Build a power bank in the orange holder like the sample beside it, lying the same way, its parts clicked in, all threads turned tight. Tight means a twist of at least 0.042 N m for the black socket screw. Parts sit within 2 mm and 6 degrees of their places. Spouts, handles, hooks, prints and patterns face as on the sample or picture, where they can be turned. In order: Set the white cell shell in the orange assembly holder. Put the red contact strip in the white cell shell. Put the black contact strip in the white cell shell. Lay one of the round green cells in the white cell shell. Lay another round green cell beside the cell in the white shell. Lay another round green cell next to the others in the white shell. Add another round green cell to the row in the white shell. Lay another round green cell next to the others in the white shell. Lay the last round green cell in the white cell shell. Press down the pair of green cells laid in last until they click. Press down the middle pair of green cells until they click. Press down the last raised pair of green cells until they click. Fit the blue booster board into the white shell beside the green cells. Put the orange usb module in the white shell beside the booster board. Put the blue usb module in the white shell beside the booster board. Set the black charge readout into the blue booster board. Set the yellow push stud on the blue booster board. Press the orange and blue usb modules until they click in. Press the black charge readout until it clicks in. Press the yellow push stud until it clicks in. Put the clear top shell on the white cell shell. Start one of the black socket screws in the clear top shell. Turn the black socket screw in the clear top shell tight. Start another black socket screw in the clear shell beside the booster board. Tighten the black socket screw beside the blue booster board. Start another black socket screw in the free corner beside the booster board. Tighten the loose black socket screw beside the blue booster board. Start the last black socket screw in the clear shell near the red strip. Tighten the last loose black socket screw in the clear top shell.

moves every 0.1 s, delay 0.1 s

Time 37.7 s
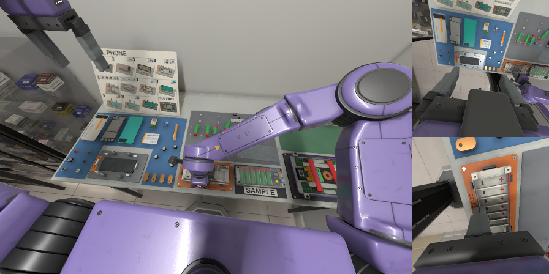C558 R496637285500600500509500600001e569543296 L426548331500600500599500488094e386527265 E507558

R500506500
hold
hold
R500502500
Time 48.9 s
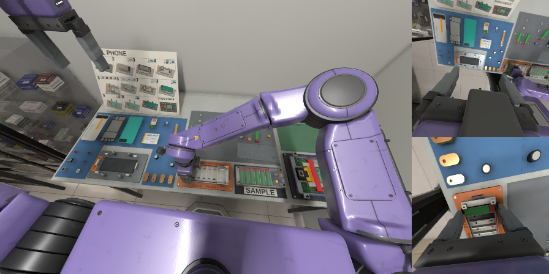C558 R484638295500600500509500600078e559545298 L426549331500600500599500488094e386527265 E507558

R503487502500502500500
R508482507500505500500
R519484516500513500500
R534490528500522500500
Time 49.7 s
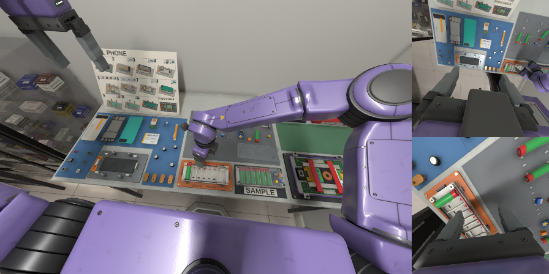C558 R505632312499600500554500584078e579542294 L426549331500600500599500488094e386527265 E507558

R558501548500538499500
R558502549500538499500
R559502549500538500500
R559502549500538500500
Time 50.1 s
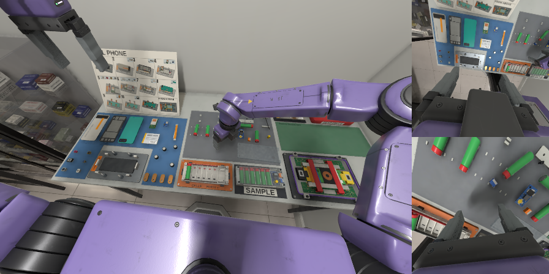C558 R526633330500600500587501550078e592544291 L426549331500600500599500488094e386527265 E507558

R558501548500538499500
R557502547500537499500
R550502542501532499500
R539504533501525499500
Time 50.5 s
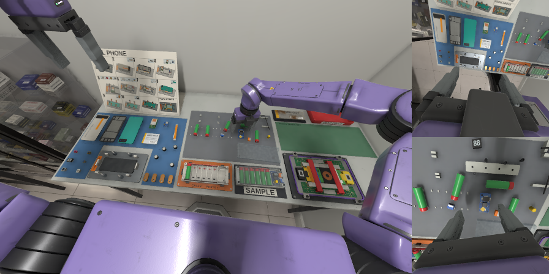C558 R547633347500600499600501506078e598548289 L426549331500600500599500488094e386527265 E507558

R524504521501516499500
R512504510500508500500
R503503503
hold
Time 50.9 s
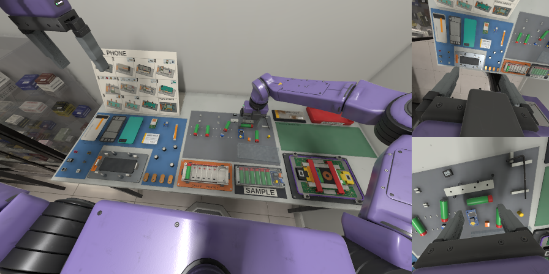C558 R553635352500600499600500491078e599550289 L426549331500600500599500488094e386527265 E507558

hold
hold
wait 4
R501502502
R501505505
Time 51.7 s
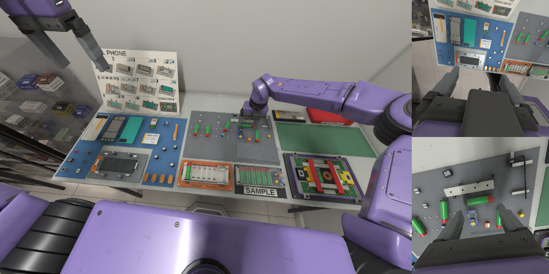C558 R553635353500600500600500492078e599550289 L426549331500600500599500488094e386527265 E507558

R502509507500501500500
R501511507
R501512506
R500512503
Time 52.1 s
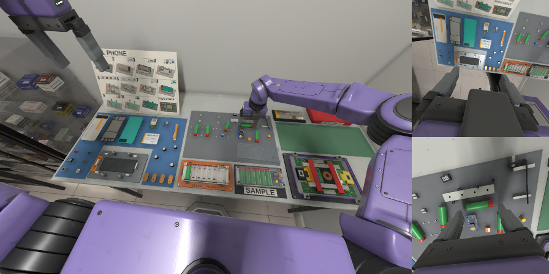C558 R554638355500600500600500491078e598552290 L426549331500600500599500488094e386527265 E507558

R500510501
R500507500
R500504500
hold
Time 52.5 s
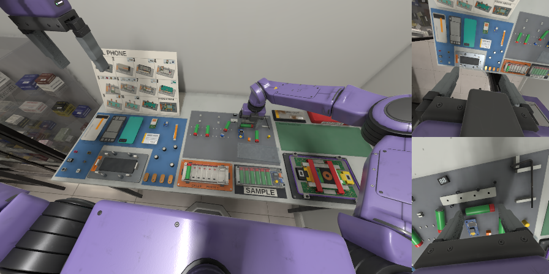C558 R553642355500600500600500491078e597554292 L426549331500600500599500488094e386527265 E507558

hold
hold
R500500500500500500460
R501500500500500500460
R500500500500500500460
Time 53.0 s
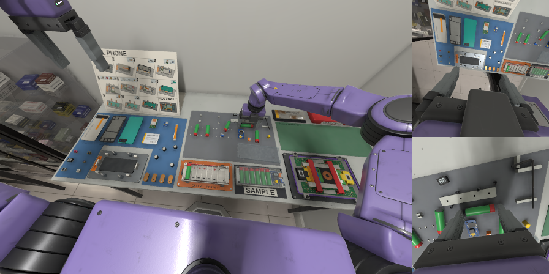C558 R554642355500600500600500491064e597554292 L426549331500600500599500488094e386527265 E507558

R500500500500500500490
R500500500500500500490
R500500500500500500490
R500499500
R500495500
R500490500
R500481499
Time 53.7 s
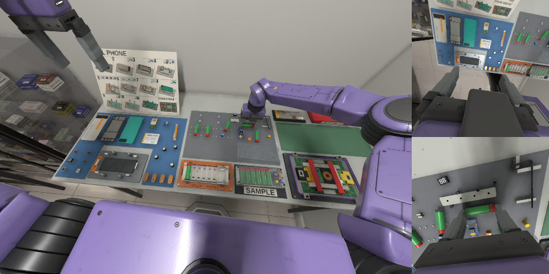C558 R554640355500600500600500491064e597553291 L426549331500600500599500488094e386527265 E507558

R499474498500499500500
R493473493500495500500
R484478485500489499500e498482494
R471487472500479499500e497484495
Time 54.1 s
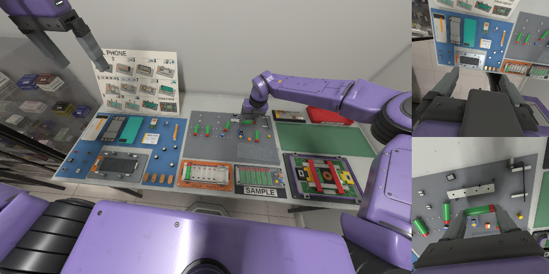C558 R552633354500600500600500494064e598550290 L426549331500600500599500488094e386527265 E507558

R459494461500471500500e495486497
R451498453500466500500
R448500451499464500500
R447500450499463500500
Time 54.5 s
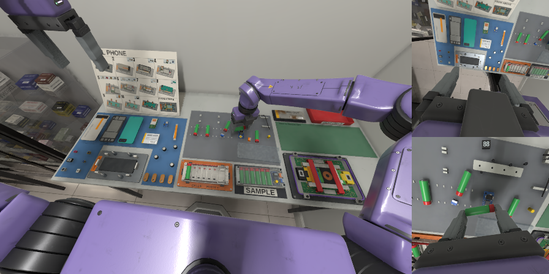C558 R535630338501600501594499535064e595543289 L426548332500600500599500488094e386527266 E507558

R447500449499463501500
R447500449500463501500
R447500449500463501500
R447500450499462500500
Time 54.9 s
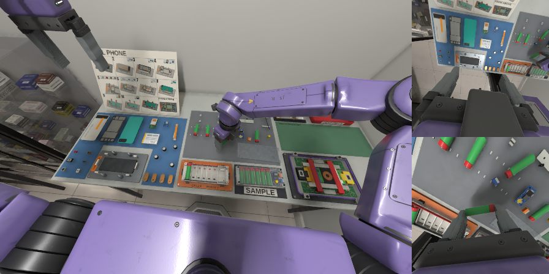C558 R516630319500600501567499574064e587541291 L426548331500600500599500488094e386527265 E507558

R447500450499463500500
R448500451499464500500
R451500453500466501500
R461502461500472501500
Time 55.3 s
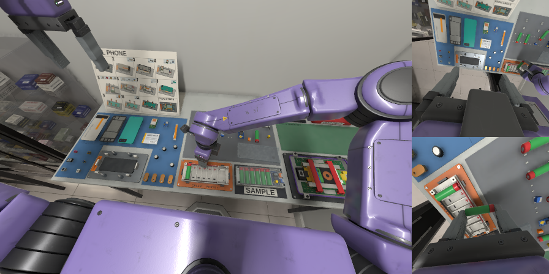C558 R497630302501600500528499596064e573540295 L426549331500600500599500488094e386527265 E507558

R472505472499480501500
R484507485499489501500
R493506494
hold
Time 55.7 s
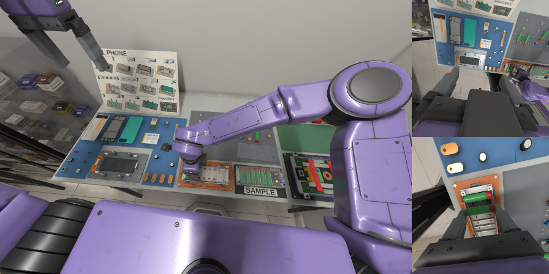C558 R490632294500600500509500600064e565541296 L426549331500600500599500488094e386527265 E507558

R500501500500500500500
hold
hold
hold
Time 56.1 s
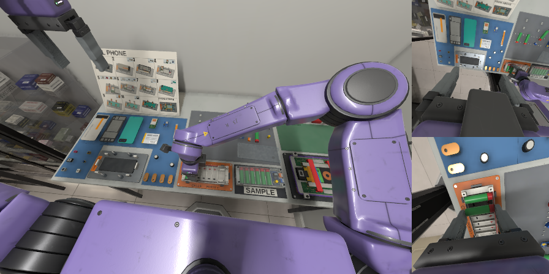C558 R489633294500600500509500600064e565542296 L426548331500600500599500488094e386527265 E507558

R501500501
hold
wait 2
R500501500
R500503500
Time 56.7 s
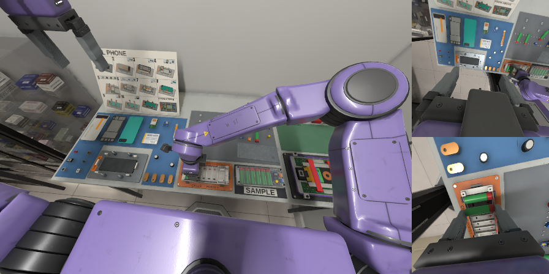C558 R490633294500600500509500600064e565542296 L426548331500600500599500488094e386527265 E507558

R501505500
R501508500
R500510500
R500511500
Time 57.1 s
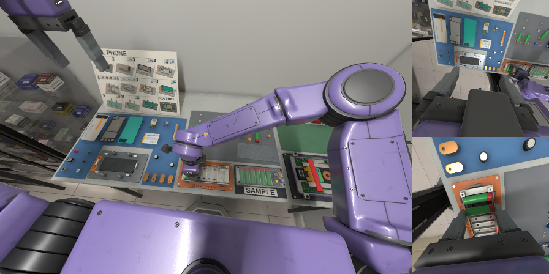C558 R490635295500600500509500600064e565543297 L426548331500600500599500488094e386527265 E507558

R500508500
R500506500
hold
hold
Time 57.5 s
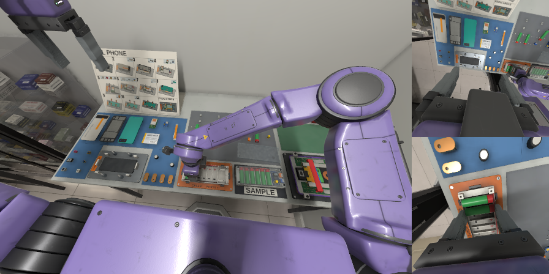C558 R490638294500600500509500600064e564544297 L426548331500600500599500488094e386527265 E507558

hold
hold
R501501500500500500514
hold
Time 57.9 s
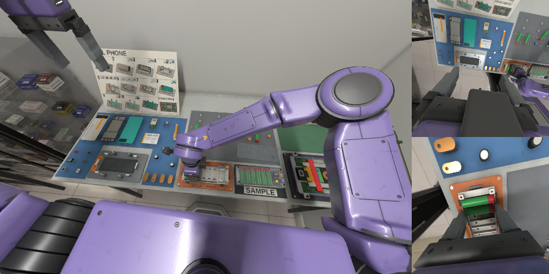C558 R490638295500600500509500600077e564544298 L426548331500600500599500488094e386527266 E507558

R500500500
hold
R500497500
R500493500
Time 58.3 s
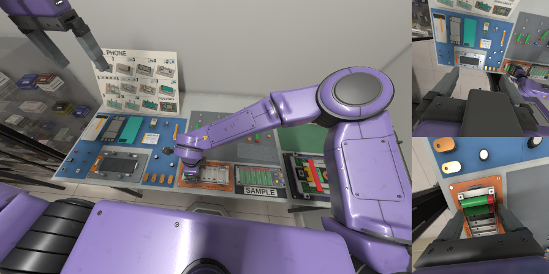C558 R490638295500600500509500600078e564544297 L426548331500600500599500488094e386527265 E507558

R501487502500503500500e502491496
R501482505500508500500
R502483512500520500500
R504490520500534500500
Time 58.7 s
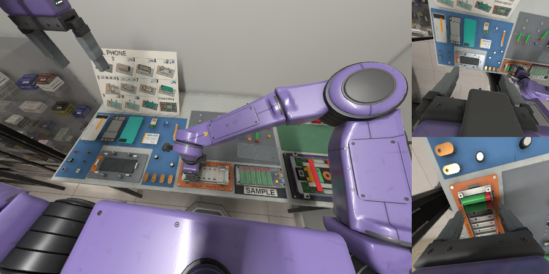C558 R490632296500600500519500598078e566541296 L426548331500600500599500488094e386527266 E507558

R505496528500547500500
R506500532500554500500
R506501534500557500500
R507502534500558500500
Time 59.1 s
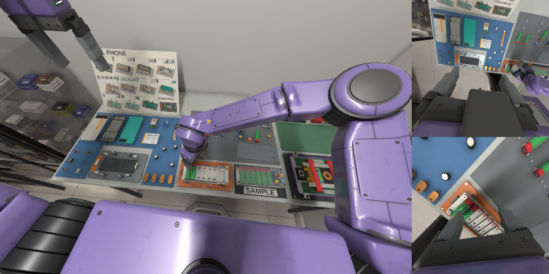C558 R492632305500600500567500574078e567542296 L426548331500600500599500488094e386527265 E507558

R507502535500558500500e501503501
R506501535501558500500e499503501
R506501535501558500500e498504502
R506501534501558500500e498506503
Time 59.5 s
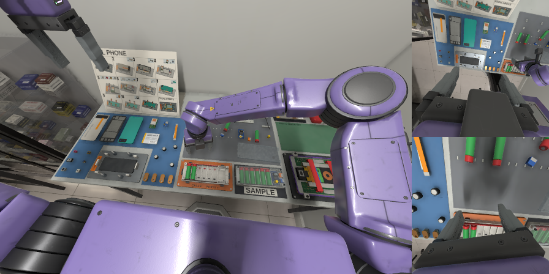C558 R494632320500600500600500501078e568544297 L426548331500600500599500488094e386527265 E507558

R507501534500558500500
R507501534500558500500
R506501534500558500500
R506501534500558500500
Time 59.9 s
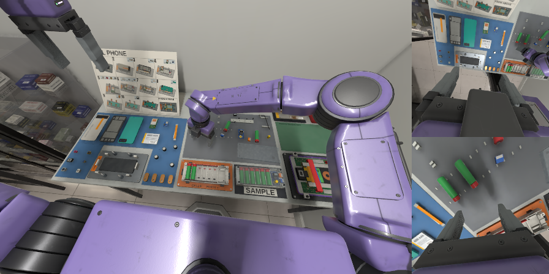C558 R497633332500600500575500434078e567547298 L426549331500600500599500488094e386527265 E507558

R506501533500557500500
R506501533501556500500
R506502530501550500500
R505503524501540500500
